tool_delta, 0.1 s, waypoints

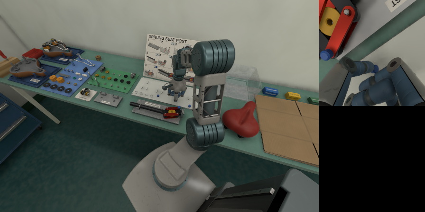R 107 636 549, 0 99 -10, 18 10 98, 9, tips 0 -8 157, -14 0 122, 0 20 159, 23 0 95. Camera 1462, 0 79 61, 100 0 0

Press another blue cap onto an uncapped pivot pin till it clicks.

R496501500499527490491t500508496i495500492m500488494r500500503
